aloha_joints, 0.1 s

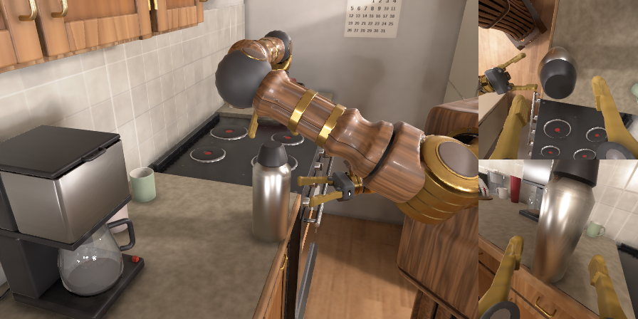R joints 50 23 99 93 -4 -2 55, 470 129 131, 32 94 -8, 95 -32 0, 100. L joints 121 41 69 93 112 89 -151, 500 229 318, 2 0 -100, 31 95 1, 98. Torso joints 570. Camera -250 701 657, 81 -40 -43, -45 -89 -1
[2.115, 0.714, 1.210, 1.614, 1.947, 1.547, -2.628, 0.98, 0.866, 0.393, 1.725, 1.623, -0.067, -0.038, 0.964, 1.00, 0.570]

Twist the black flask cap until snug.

[2.119, 0.710, 1.212, 1.608, 1.952, 1.555, -2.630, 0.98, 0.866, 0.393, 1.725, 1.621, -0.067, -0.040, 0.964, 1.00, 0.570]
